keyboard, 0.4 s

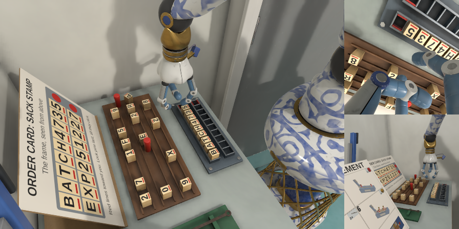R 12 478 502, 0 100 2, 38 1 -92, 37, tips 0 29 102, 22 13 147, -22 12 146. Base. Camera 568, 1 73 68, 100 -1 0

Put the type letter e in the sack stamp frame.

> a66 f5 s61
